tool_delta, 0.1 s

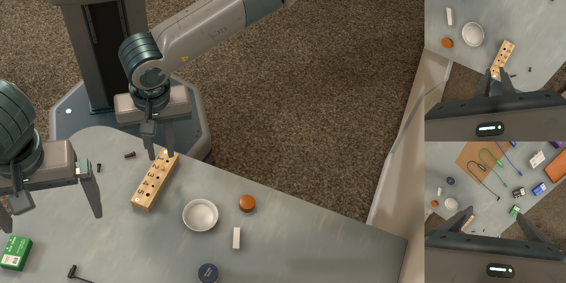R -252 734 363, 0 100 0, -98 0 -18, 128. L -105 861 567, 1 100 0, -98 1 -18, 26. Camera 956, 0 82 57, 100 0 0

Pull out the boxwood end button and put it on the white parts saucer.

R500500500500500500500 L500500508499500500500
